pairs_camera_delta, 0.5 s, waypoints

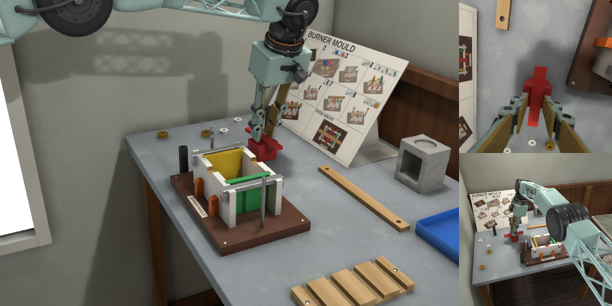R 90 -61 1206, -13 76 64, -87 22 -44, 33. Base. Camera 571, 0 -89 -45

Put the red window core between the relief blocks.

position x=+0 y=-7 z=-5 rotation rx=+0.0 ry=-0.5 rz=-0.2 grip=-21
